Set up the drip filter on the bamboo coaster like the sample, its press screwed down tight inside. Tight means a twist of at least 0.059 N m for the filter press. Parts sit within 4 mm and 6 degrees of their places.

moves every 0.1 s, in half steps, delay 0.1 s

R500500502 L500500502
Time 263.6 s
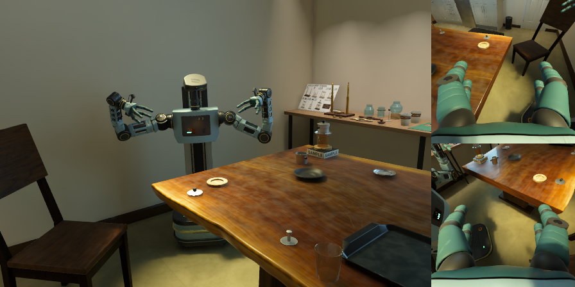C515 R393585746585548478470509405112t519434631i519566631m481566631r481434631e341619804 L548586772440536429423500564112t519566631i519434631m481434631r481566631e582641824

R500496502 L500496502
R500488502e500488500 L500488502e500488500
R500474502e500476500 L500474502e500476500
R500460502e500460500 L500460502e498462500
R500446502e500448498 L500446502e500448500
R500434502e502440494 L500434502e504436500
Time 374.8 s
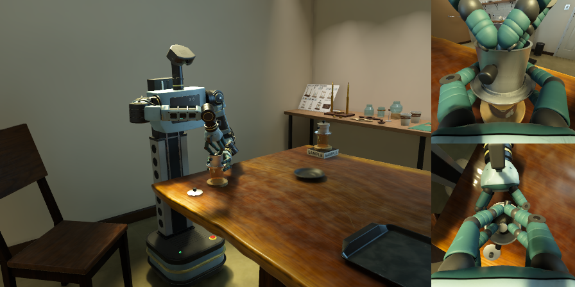C515 R498615644516592535591500458000t519495631i519508631m481515631r481484631e413560625 L496632640464510407407500536056t519536631i519463631m481460631r481540631e513631768

R506500494500602500500t500519488i500471481m500471483r500530483
R507500492500628498500t500519489
R505498490500640498500m500472484
R503498488500644498500
R501498488500646498500e506460504
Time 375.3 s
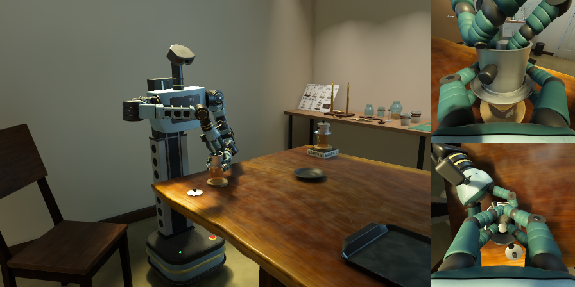C515 R500616642534592517544500410000t519497630i519506630m481513630r481485630e405557625 L496632640464510407407500536056t519536631i519463631m481460631r481540631e513631767

R499498488500648498500e528460506
R497498490500648498500e551464509
R495498490498648498500e569472513
R493498491498648498500e577478515
R490498493498648498500r500529484e585484520
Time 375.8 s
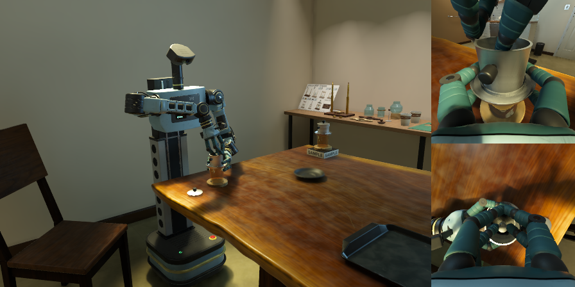C515 R499616638532593480446500416000t519497630i519506630m481513630r481486630e411550626 L496632640464510407407500536056t519536631i519463631m481460631r481540631e513630768

R488498495498648500500
R486498499498648500500
R486498501498648502500
R486500505498648500500
R486500507500650500500
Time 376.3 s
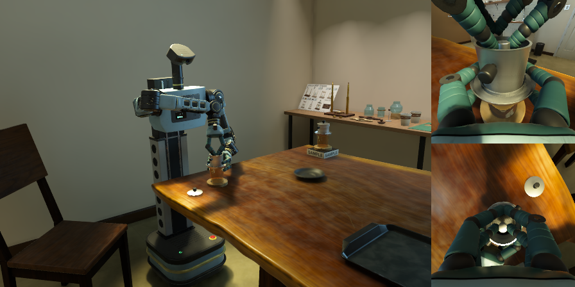C515 R496616637499592462400500504000t519497630i519506630m481513630r481486630e427549631 L496632640464510407407500536056t519536631i519463631m481460631r481540631e513630767

R487500511500650500500
R489500513500648502500e545518521
R491500513500648502500e533516516
R493500516500648502500e519506511
R495500516500648500500e510502505
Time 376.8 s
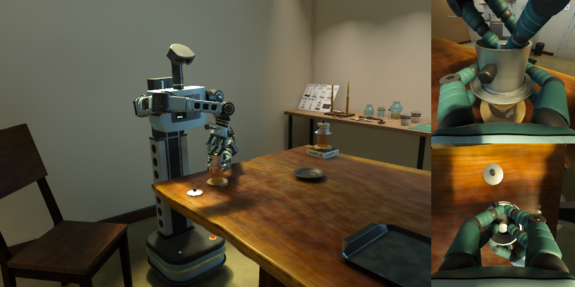C515 R493616639466592481452500588000t519497630i519506630m481513630r481486630e438552635 L496632640464510407407500536056t519536631i519463631m481460631r481540631e513630767

R499500516502648500500
R503498514502648500500
R505498514502650498500
R505498512502638500500
R505498508502616500500
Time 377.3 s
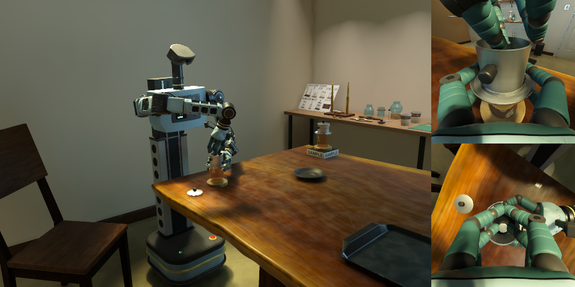C515 R493616642467592519551501586000t519497630i519506630m481513630r481486630e436553634 L496632640464510407407500536056t519536631i519463631m481460631r481540631e513630767

R504498506502582500500
R504498504502548498500
hold
R500498502
hold
